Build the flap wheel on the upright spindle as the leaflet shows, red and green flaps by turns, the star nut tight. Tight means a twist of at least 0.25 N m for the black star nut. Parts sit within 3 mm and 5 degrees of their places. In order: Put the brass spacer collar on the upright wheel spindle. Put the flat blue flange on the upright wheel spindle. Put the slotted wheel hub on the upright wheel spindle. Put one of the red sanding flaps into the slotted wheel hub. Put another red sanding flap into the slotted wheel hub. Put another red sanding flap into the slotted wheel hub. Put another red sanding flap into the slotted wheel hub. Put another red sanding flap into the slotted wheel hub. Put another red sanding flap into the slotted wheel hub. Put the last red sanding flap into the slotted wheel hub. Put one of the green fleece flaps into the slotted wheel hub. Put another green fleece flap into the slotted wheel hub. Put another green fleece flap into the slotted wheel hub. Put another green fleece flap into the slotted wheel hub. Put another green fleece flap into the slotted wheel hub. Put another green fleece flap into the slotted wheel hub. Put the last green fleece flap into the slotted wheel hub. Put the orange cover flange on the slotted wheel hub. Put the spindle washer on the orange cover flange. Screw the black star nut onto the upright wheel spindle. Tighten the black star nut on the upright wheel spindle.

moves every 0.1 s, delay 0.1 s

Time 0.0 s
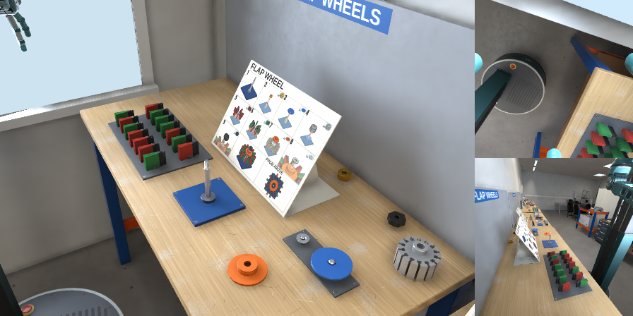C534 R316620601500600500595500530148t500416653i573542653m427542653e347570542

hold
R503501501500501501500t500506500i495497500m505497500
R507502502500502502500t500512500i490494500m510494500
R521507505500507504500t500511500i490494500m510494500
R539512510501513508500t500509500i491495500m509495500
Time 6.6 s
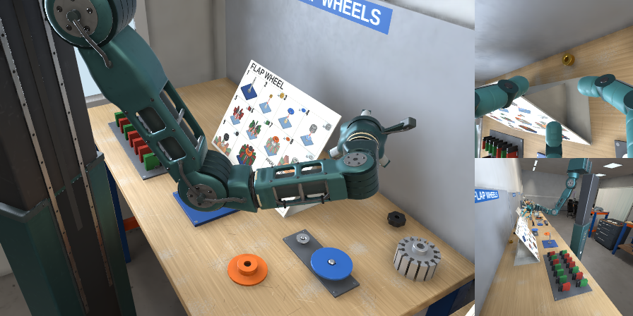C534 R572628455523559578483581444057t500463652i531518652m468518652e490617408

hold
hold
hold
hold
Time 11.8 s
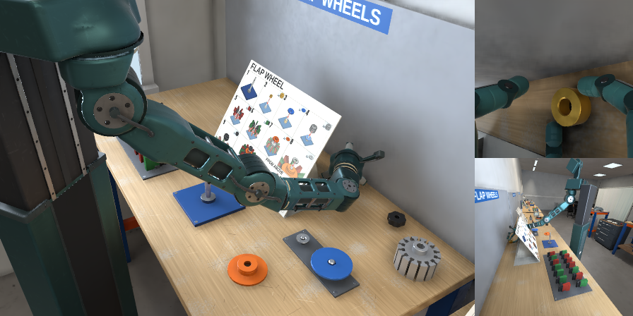C534 R582684511522559578484581444057t500463652i531518652m468518652e510637435

hold
hold
hold
R500501500t500505500i496498500m504498500
R500502500
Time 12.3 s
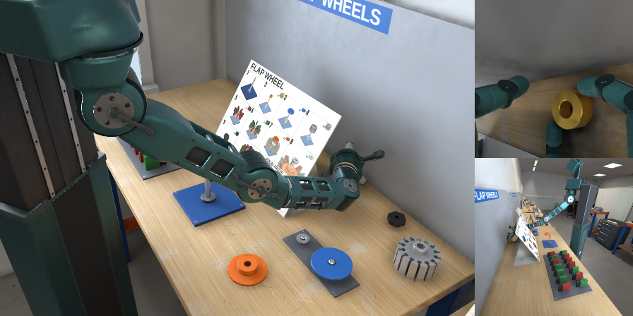C534 R582684512522559578484581444057t500463652i531518652m468518652e511635435

Rt500505500i496498500m504498500
R501501499t500505500i496498500m504498500
Rt500504500i496498500m504498500
Rt500501500i498499500m502499500
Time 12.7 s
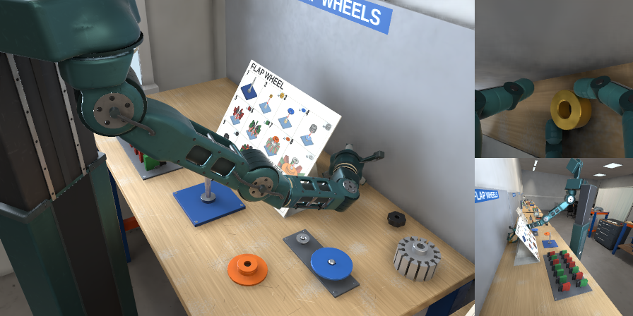C534 R582684512522559578484581444046t500469652i527516652m473516652e512634436

Rt500504498i493496497m508496497
Rt500510496i486492494m514492494
Rt500513495i482490492m519489492
Rm518490492
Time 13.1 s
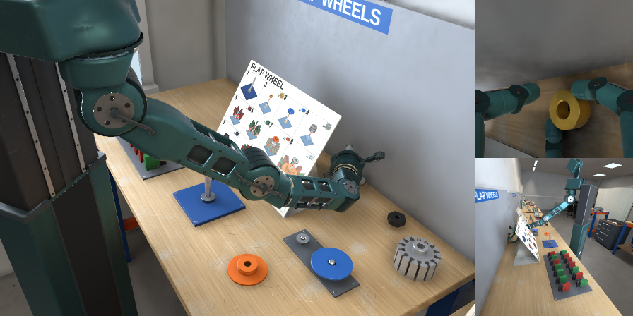C534 R582685511522559578484581443037t500478649i525514652m474515652e512634436

Rt500503499i484491493m517490493
R500497500t500489505i500500501m501499501
R500495500
R499493496
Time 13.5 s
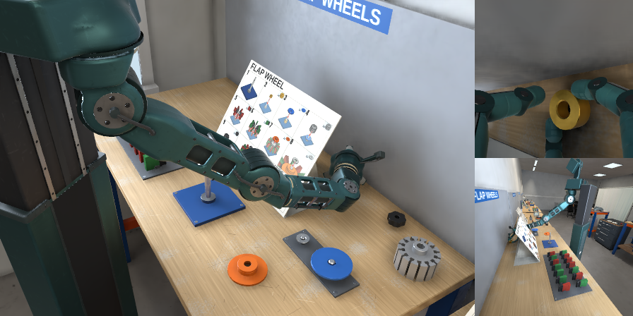C534 R582684512522559578484581443038t500478650i526515653m474515653e512634436

R499492489t500497501i498499500m503498500
R498493479i497498499m504498499
R498494470
R497497462
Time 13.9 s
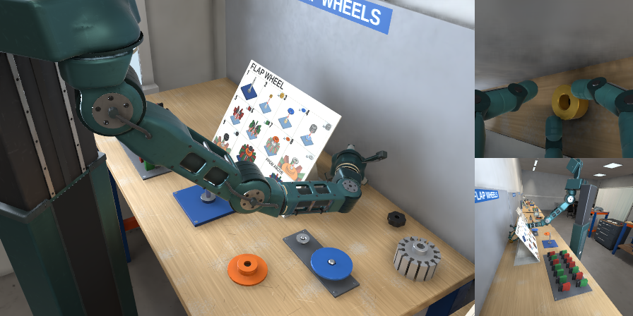C534 R582681506522559578484581443039t500473652i524514653m476514653e508640432

R497499458m500500499
R497501457i501500500m499501500
R497502459
R498504465
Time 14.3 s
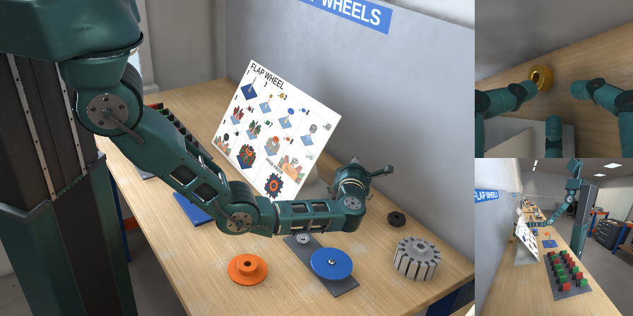C534 R581681488523559578484581443038t500472652i524514652m476514652e503646423

R498506472
R499507481
R499506489
R500504495
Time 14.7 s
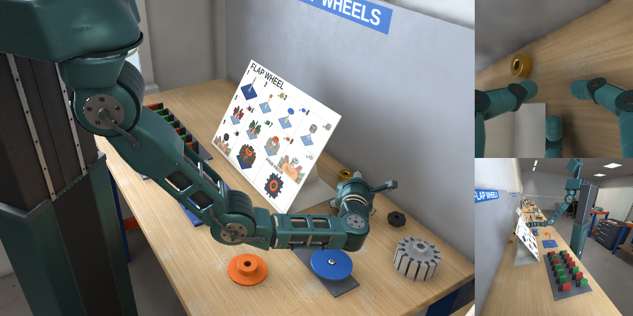C534 R581683478522559578484581444039t500472652i524514652m476514652e501648417

R500503499
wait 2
R500500500
hold
Rt500503500i498499500m502499500
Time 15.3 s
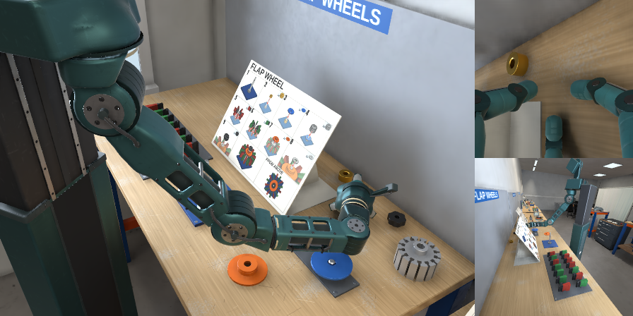C534 R581684477522559578484581444039t500472652i524514652m476514652e502647417

R501499501499500501500t500505500i493496500m504498500
R502497503t500505500i496498500
R503493508497500501500t500505500i496498500m504498500
R503491513495500501500t500505500i496498500m504498500
R503492520493501502500m504498500
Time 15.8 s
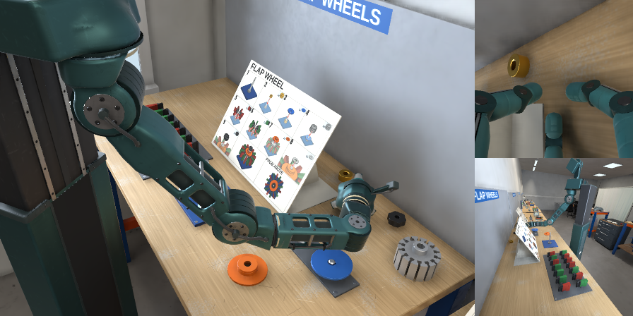C534 R581683479522561577483580442029t500478652i520511652m480512652e502647418

R502495526492501502500t500503499i496498499m504498499
R500498529492501503500t500507497i491495496m509495496
R499500530492501503500t500500501i499500500m501499500
R498502530491500502500t500498501
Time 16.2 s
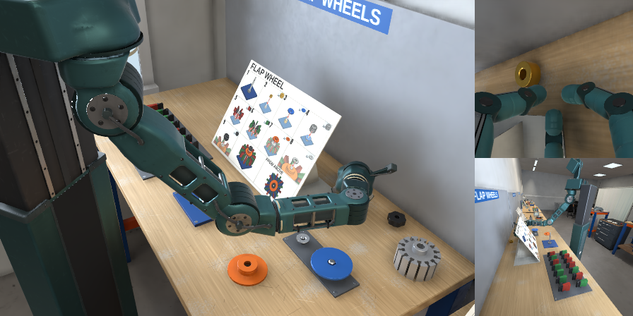C534 R582681488520569569480572434016t500484651i514508651m485508651e503646423

R498502529491500502500
R498502525493501502500i502501501
R498501520494501502500
R499501513
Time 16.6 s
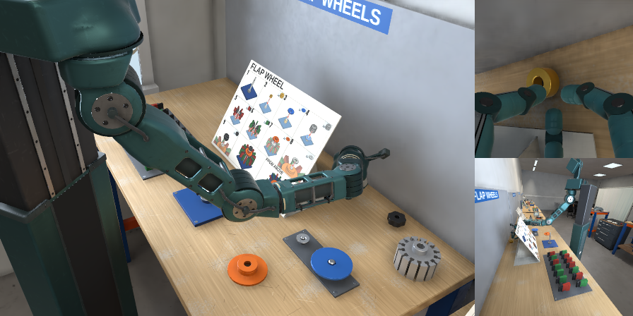C534 R581682500518577561478563426019t500482652i515509652m485509652e504643430

R500500507498500501500
hold
hold
hold
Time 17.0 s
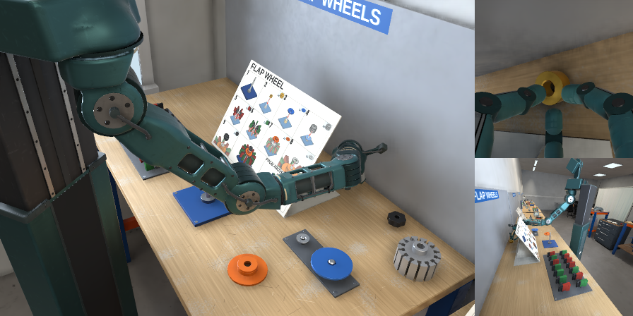C534 R581682503517580557476560423019t500482652i516509652m485509652e505641433

R499502500499500500500
R499505500497501500500
R499508501495502501500
R499508502495502502500
R500506503496502501500
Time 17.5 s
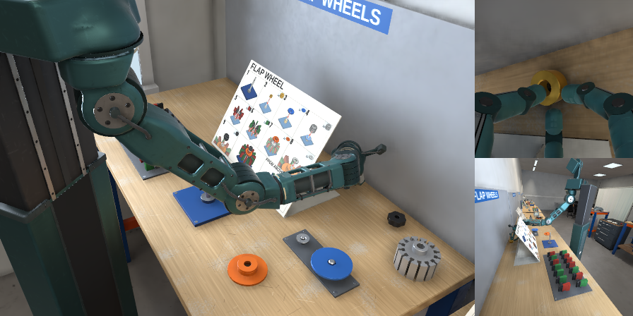C534 R580685503518582554475557422020t500482652i516509652m485509652e505642434

R501504502497501500500
hold
R500501500
hold
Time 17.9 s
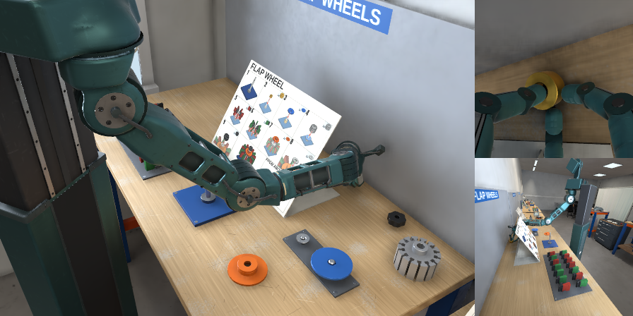C534 R580687504518585550473553419020t500482652i516509652m485509652e505641435

hold
Rt500502500i498499500m502499500
Rt500505500i496498500m504498500
hold
Rt500499500i496497500m504498500
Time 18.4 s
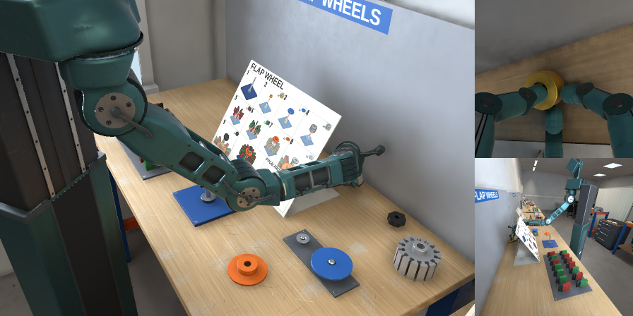C534 R580687504518585550473553420016t500483653i514508652m486508652e505641435

Ri500500499m504498500
Rt500505498i496498498m503498499
Rt500510496i493496496m505497496
Rm506496496
Ri493495497m506496496
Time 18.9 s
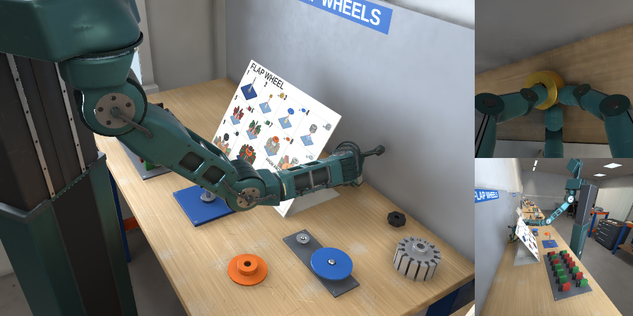C534 R580687504518585550473553420012t500484653i512507652m489507652e505641435

Rt500508497
R500500500m506496496
Ri493495496m506496496
R500500500
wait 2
R501500499
R501499497
R503499491i494495496m506495497
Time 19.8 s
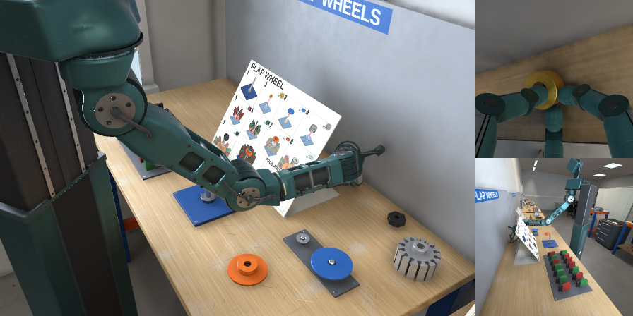C534 R580687504518585550473553419012t500484653i512507652m489507652e505641435

R505499485i494495496m505495497
R508499477i495495497m505495497
R508499472i495495497m505495497
R506500469i495496498m505495497
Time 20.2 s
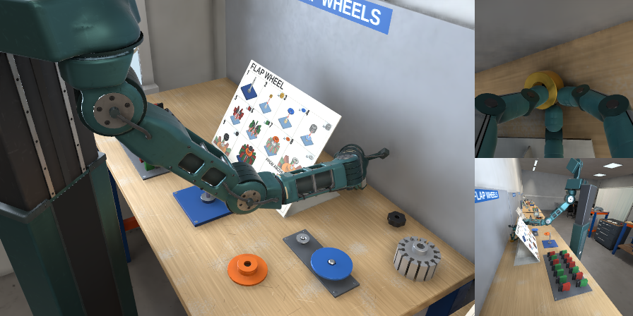C534 R582686498518585550473553419011t500485653i511506652m489506652e506641432

R503500468i496496498m505495497
R499502467t500504498i497499499
R496502468
R492502469
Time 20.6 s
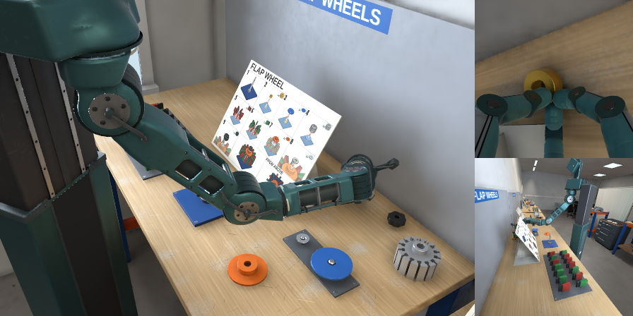C534 R584686485518585550474553420003t500488651i507504650m493504650e505643426

R490502471
R489503476
R490503482
R493503489
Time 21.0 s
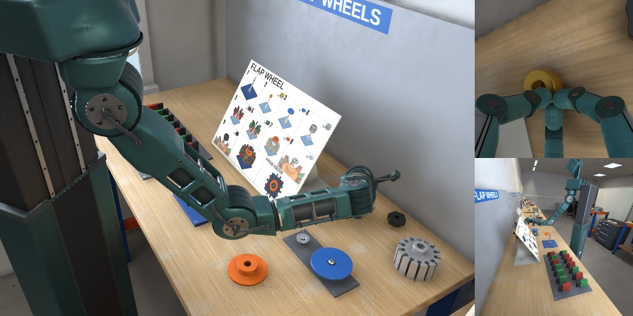C534 R581686474518584550474554420003t500488651i507504650m493504650e501648420

R496504495
hold
hold
hold
R499500500
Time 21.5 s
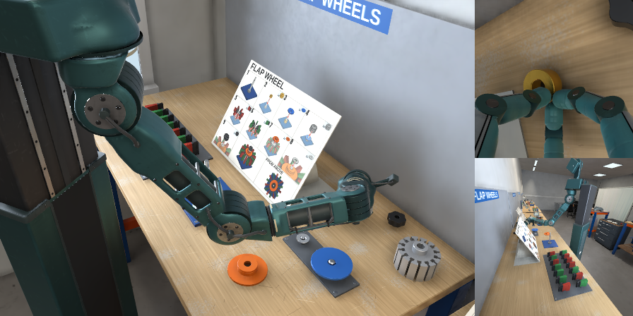C534 R579686471518584550474554420003t500487651i507504650m493504650e499649419

R499496501498501501500t500498500i504502501m496502501
R500493503496503502500t500484501i516509502m484509502
R501492505493505504500t500477502i524514502m476514503
R502492506490507506500t500478501i522513501m478513502
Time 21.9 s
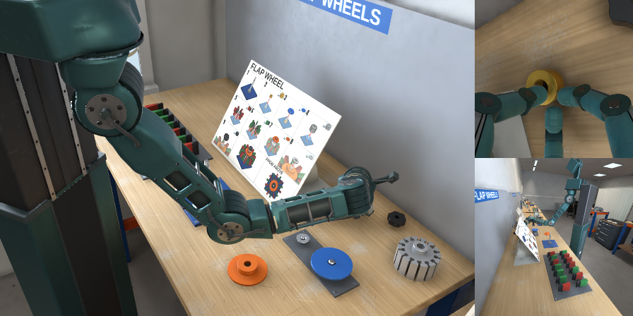C534 R579684471518587547470550419022t500479652i515509652m484509651e499649419

R502493507489508507500
R502495507488509507500
R503496506488509507500
R503497506488509507500
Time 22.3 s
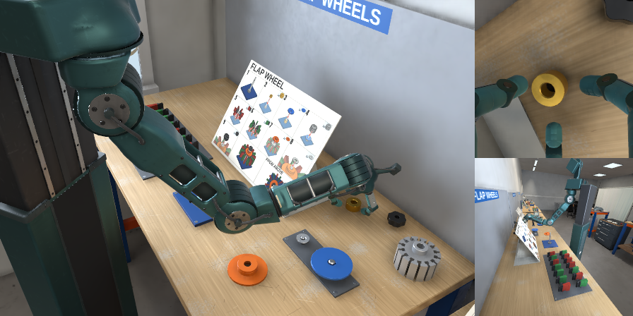C534 R580682473513594530456533416060t500462653i533519652m467519653e501647424

R502498507488509507500
R502499507487509507500
R502499507488509507500
R502500506490508506500
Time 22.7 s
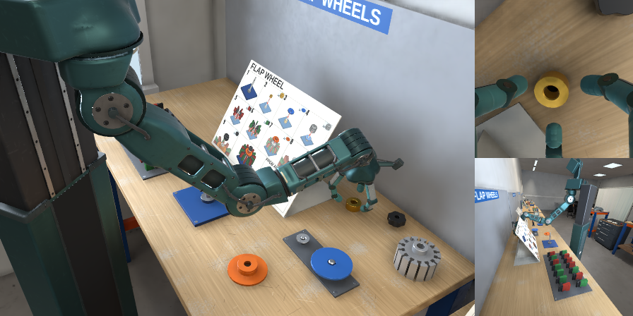C534 R581681475506599511443513419061t500461653i534519652m466520653e506641431

R502501504491506505500
R501500503494504503500
R500500501497502502500
hold
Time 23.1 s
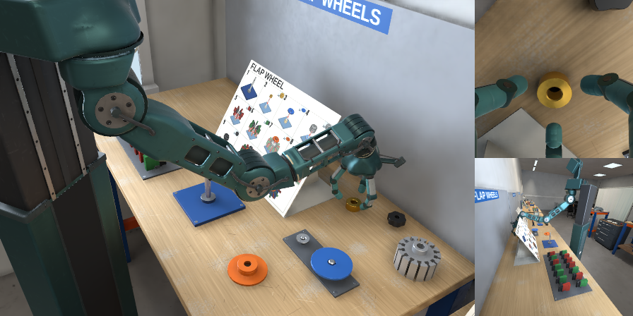C534 R581681477501600500436501423061t500461653i534519652m466520653e510636437

R500500500
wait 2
R500504500500500499500t500505500i496498500m505497500
R500509500
R500511500t500505500i496498500
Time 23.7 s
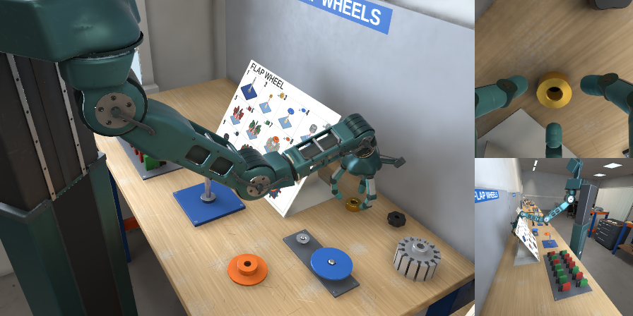C534 R581682477500600500436500423059t500463653i533519652m467519653e510635437

R500510500t500505500i496498500m505497500
R500507500t500505500i496498500m505497500
Rt500505500i496498500m505497500
R500500500t500505500i496498500m505497500
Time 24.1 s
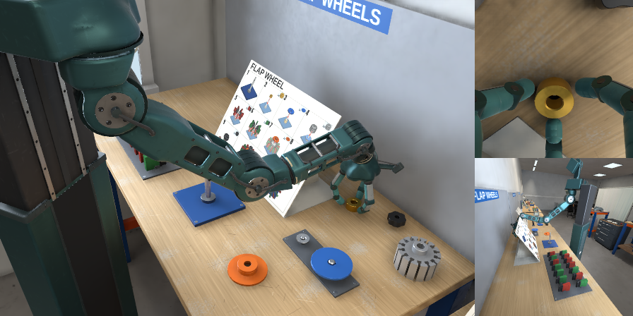C534 R581686477500600500436500423046t500470653i528516652m473515653e509636437

Rt500505500i496498500m505497500
Rt500505500i496498500m505497500
Rt500500499m500500499
Rt500508496i491495496m511494495
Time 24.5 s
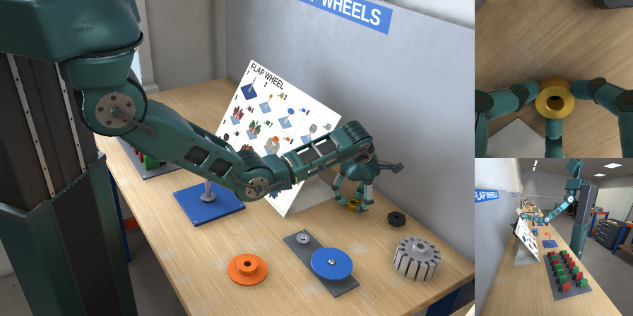C534 R581686477501600500436500423037t500474653i524514653m477513653e509636437

R500501500t500517493i481489491m521488489
R500500500
R500496500e500496500
R500490500e500490500
